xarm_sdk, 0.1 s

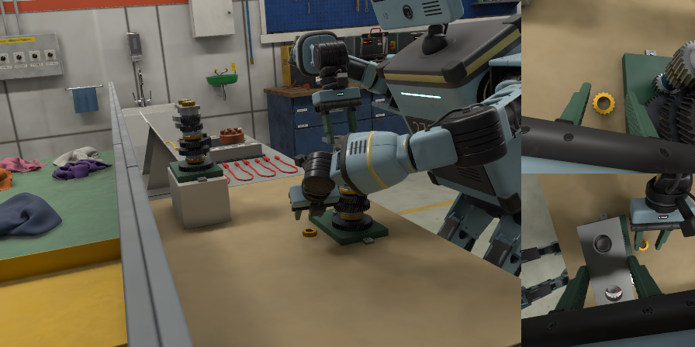R 440 60 242, 1 25 -97, 100 0 1, 53. L 542 59 60, -12 -70 -71, -99 17 0, 47. Base. Camera 969 1089 475, -28 -92 -26, -95 31 -8
right.set_servo_cartesian([439.5, 59.7, 242.4, 179.5, -14.6, 90.4])
right.set_gripper_position(411)
left.set_servo_cartesian([542.0, 58.7, 59.6, 179.6, -45.0, -99.6])
left.set_gripper_position(366)
base.move(0.0, 0.0, 0.0)

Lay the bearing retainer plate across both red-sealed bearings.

right.set_servo_cartesian([437.4, 57.7, 234.4, 179.5, -14.6, 90.3])
right.set_gripper_position(315)
left.set_servo_cartesian([542.0, 58.7, 55.6, 179.6, -45.0, -99.5])
